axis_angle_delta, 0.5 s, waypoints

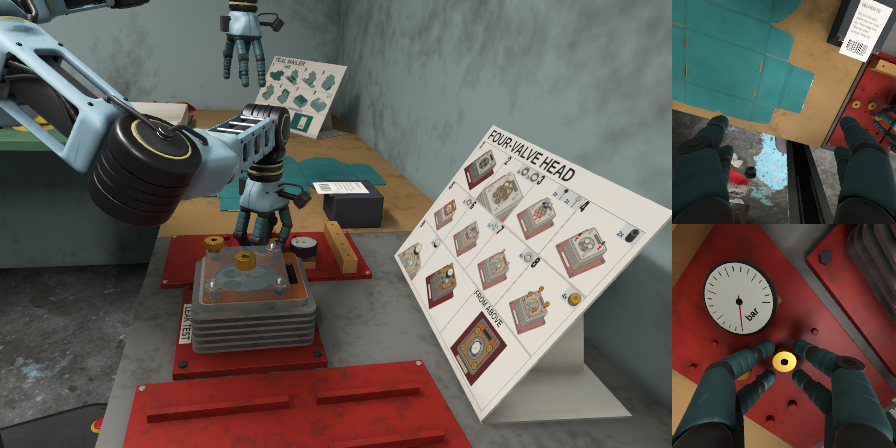R 440 -201 832, 0 0 -100, -86 -50 0, 18, tips 19 -17 131, 19 17 131, -19 17 131, -19 -17 131. L 518 135 1090, 0 0 -100, 0 -100 0, 112, tips 19 66 131, 19 -66 131, -19 -66 131, -19 66 131. Base. Camera 155 -934 1213, 47 80 -38, 87 -48 7

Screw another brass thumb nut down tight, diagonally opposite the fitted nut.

right position: 0.0 0.0 -0.4; rotation: 0.19 -0.78 -0.60 0.4; gripper: 0.8; thumb: 0.0 0.5 0.0; index: 0.0 -0.6 0.0; middle: 0.0 -0.5 0.0; ring: 0.0 0.5 0.0
left position: 0.0 -0.1 0.0; rotation: 0.72 -0.68 0.09 0.1
base: 0.0 0.0 0.0
